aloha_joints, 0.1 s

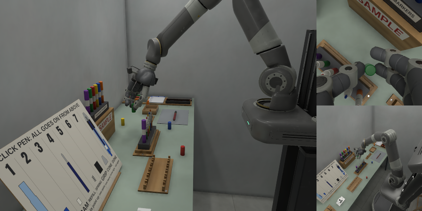R joints 22 24 5 110 23 40 -3, 640 -86 171, 36 24 -90, 63 -78 5, 13, tips 0 -18 175, 30 10 176, 0 18 179, -30 101 174. Torso joints 777. Base. Camera 365 950 522, 15 -94 -32, -99 -15 -1
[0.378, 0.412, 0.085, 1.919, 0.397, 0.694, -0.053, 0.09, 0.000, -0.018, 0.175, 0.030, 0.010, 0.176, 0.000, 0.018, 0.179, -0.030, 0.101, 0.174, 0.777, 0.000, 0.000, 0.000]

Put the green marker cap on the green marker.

[0.404, 0.341, 0.147, 1.987, 0.367, 0.772, -0.211, 0.00, 0.000, -0.014, 0.174, 0.030, 0.012, 0.176, 0.000, 0.009, 0.175, -0.030, 0.097, 0.176, 0.777, 0.000, 0.000, 0.000]
